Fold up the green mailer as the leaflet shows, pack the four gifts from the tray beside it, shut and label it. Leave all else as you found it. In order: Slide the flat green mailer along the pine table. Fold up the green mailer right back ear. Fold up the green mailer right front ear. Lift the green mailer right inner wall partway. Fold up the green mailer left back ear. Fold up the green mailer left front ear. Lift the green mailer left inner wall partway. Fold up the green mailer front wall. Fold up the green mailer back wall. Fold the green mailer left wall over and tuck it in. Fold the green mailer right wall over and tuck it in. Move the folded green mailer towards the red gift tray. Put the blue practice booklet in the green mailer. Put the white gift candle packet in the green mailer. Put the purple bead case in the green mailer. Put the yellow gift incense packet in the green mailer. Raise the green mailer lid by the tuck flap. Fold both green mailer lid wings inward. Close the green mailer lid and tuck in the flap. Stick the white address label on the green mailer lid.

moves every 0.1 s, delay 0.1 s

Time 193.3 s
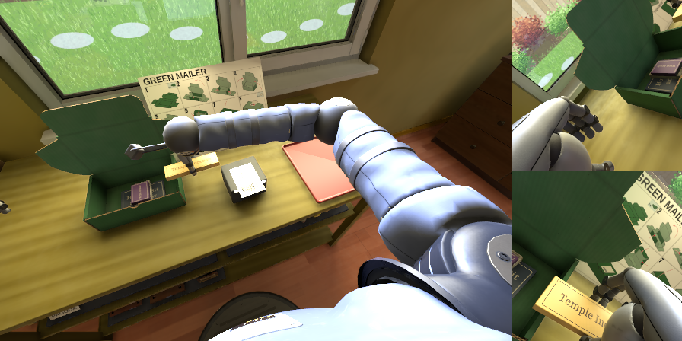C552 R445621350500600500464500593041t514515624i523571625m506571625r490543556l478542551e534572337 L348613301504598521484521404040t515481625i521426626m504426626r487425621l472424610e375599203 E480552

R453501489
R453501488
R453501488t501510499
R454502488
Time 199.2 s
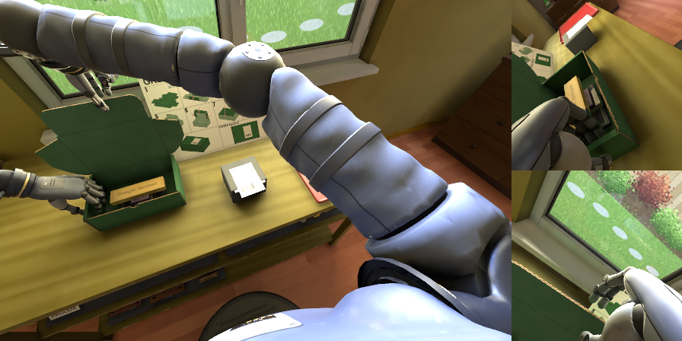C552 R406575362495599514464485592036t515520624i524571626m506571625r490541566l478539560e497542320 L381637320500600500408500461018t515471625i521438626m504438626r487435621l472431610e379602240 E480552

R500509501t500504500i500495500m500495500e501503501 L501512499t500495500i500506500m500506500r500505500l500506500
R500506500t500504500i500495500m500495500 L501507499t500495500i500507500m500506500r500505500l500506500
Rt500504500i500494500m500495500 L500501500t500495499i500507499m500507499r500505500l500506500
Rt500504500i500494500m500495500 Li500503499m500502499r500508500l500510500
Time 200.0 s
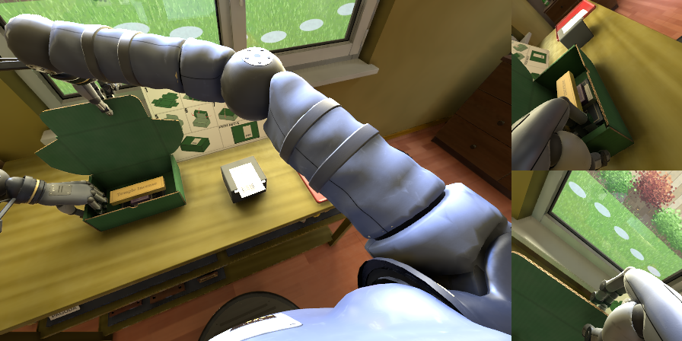C552 R406579363495599514463485592014t515529624i524557626m506559626r490541566l478539560e498543321 L381641320500600500408500461005t515466624i521446625m504445625r486446623l472446609e379603240 E480552

Rt500504500i500494500m500494500
Rt500505500m500494499 Lr501504498
Rt500505500i500497499 Lm500505498
Rt500505500m500498500
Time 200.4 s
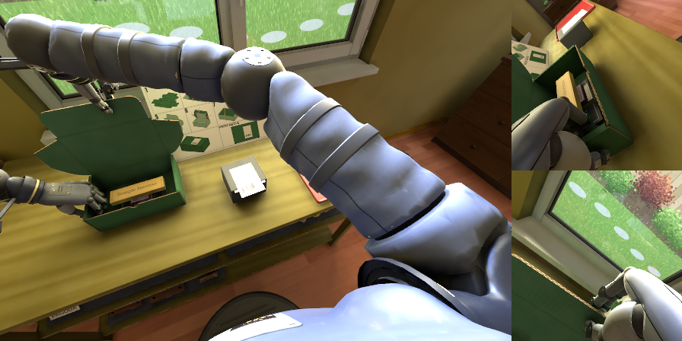C552 R406579363495599514463485592002t515534624i524552626m506552625r490541566l478539560e498543321 L381641320500600500408500461005t515465624i521446625m504445625r487445622l472445609e379603240 E480552

Rt500501500i500497499
Rt501508497i498493498m500496498r500500499l500501499
R501500500502500501500t501516494i497489496m500492495r500500497l501500497
R502501496507500503500t502521491i496488495m499491494 L500501500
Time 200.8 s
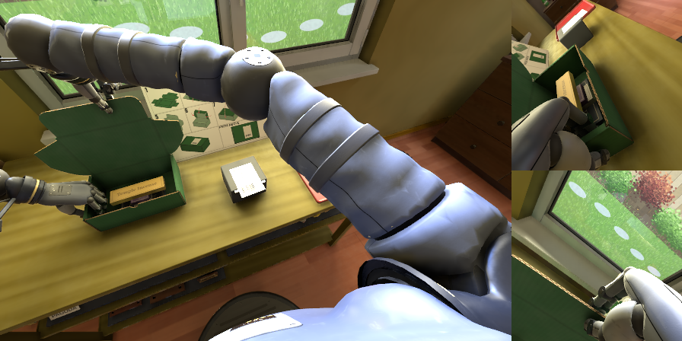C552 R406579363494599514463485592000t515536624i524550626m506551625r490541566l478539559e498543321 L381641320500600500408500461005t515465624i521446625m504445625r487445622l472445609e379603240 E480552

R504502491513500505500t502520492r500500497l501501497 L500503500
R505503488516500506500t502521492m499491495r500500497l501501497
R505504489516500506500t502520492i496488495
R505506490516500506500r500500497l500500498e509512508
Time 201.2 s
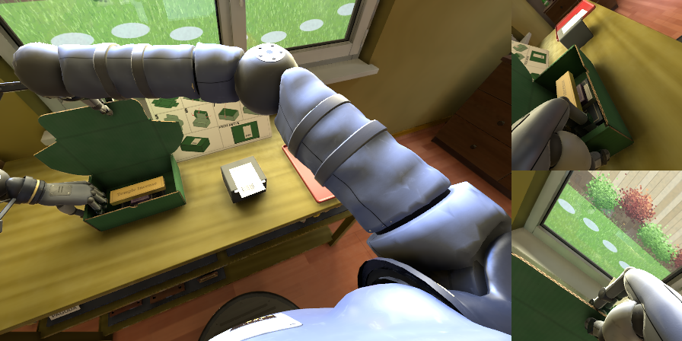C552 R407579359487593534466464587000t515537624i524550626m507550624r490541562l479540555e504543326 L381641320500600500408500461005t515465624i521446625m504445625r487445622l472445609e379603240 E480552

R505507490516500506500e506519507
R504507490516501506500r500500497l500500498e503520504
R504509491516501506500e502524503
R504511490516500506500e502526503
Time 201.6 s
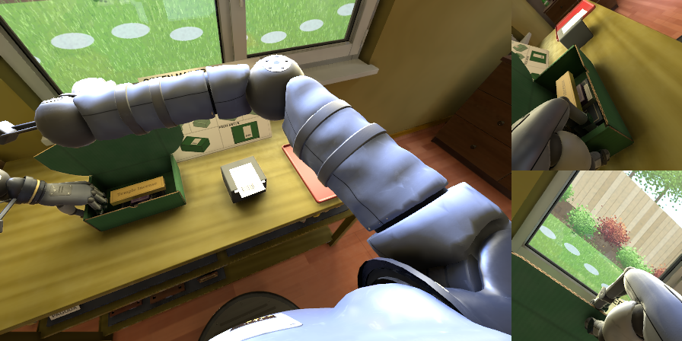C552 R409579355478580555471441575000t515537624i522551626m508550624r490540559l479540553e506551328 L381641320500600500408500461005t515465624i521446625m504445625r487445622l472445609e379603240 E480552

R505513489517500506500r499501498l500501499e500526501 Le500499499
R505515489517500506500e499527499
R504516490516500506500e500530498
R504517492516501506500t502519493m497489495r500502499l500501499e499531496
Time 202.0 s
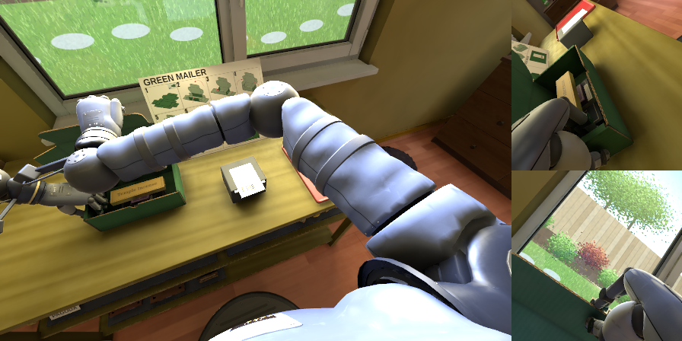C551 R411582350470561573478421557000t515538623i522551626m508551625r490541557l478541552e506562328 L381641320499600500408500461005t515465624i521446625m504445625r487445622l472445609e379603240 E480552

R503518493516501505500e498530494
R503519493516501505500e499531493
R503519494516500506500e498529492
R502519495516500506500e497529490
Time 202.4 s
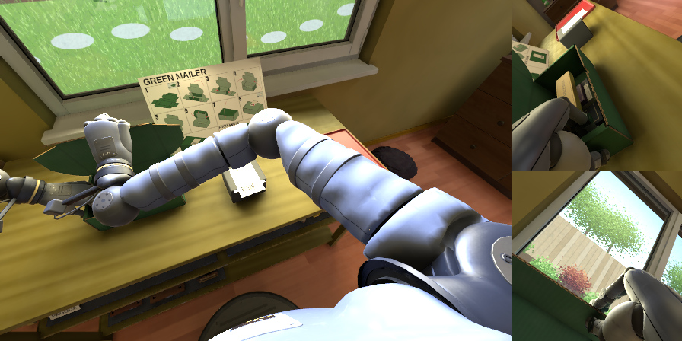C552 R412586346466539586486408536000t515539624i522551626m508551625r490543556l478542551e505575325 L381641320499600500408500461005t515465624i521446625m504445625r487445622l472445609e379603240 E480552

R502519496516501505500e497530488
R501519497515501505500e498529487
R501519498515500506500e498528486 Lt502479492m500504498r501505498
R501519499516500506500e497527484
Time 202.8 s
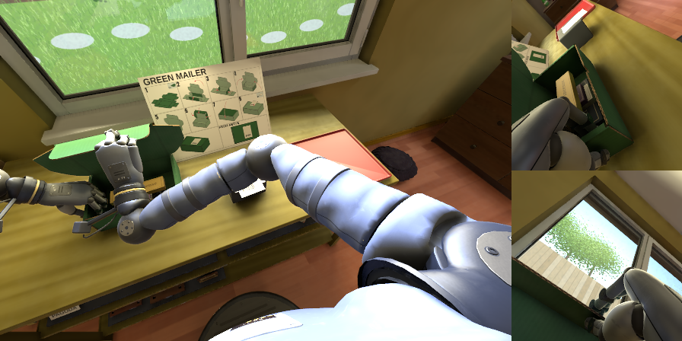C552 R413592343463513592496401513000t515538624i522550626m507551625r490543556l478542551e505587320 L381641320499600500408500461005t515465624i521446625m504445625r487445622l472445609e379603240 E480552

R500519500516501506500e495526481
R500518501515501505500e494525480
R500516501514501504500e494521480
R500511502508501502500e495513487
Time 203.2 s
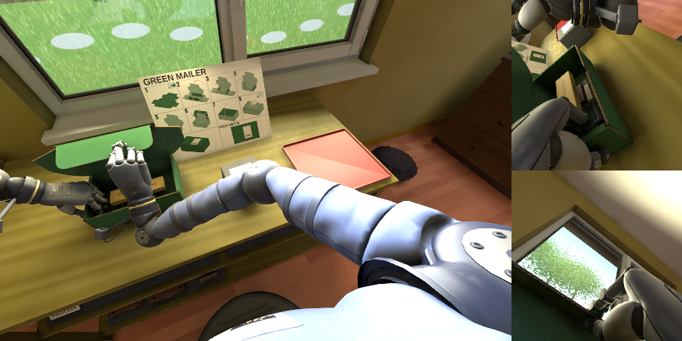C552 R414597342463487592505401488000t515537624i522550626m507550625r490543556l478542551e502597312 L381641320499600500408500461005t515465624i521446625m504445625r488445622l472445609e379603240 E480552

hold
Ri498488496m498489494
hold
R499501501500500500500
